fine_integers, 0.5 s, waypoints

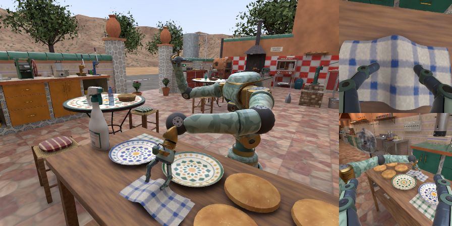R 367 -91 1172, -8 99 -7, 100 8 2, 83, tips 0 -50 96, 0 49 97. L 514 488 854, 39 43 -81, 75 -66 0, 39, tips 0 26 97, 0 -23 96. Camera 509 889 1167, -8 -96 -28, -100 8 0
36692,-9125,117201,-11929,-13120,-11287,8320,0,-4950,9645,0,4899,9687,51426,48771,85418,-25291,-11447,-8111,3876,0,2643,9656,0,-2323,9643

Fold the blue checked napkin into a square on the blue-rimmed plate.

36700,-9134,117194,-11928,-13119,-11288,8320,0,-4950,9645,0,4898,9687,51800,48809,82724,-25225,-11468,-8224,3065,0,2078,9619,0,-2119,9686
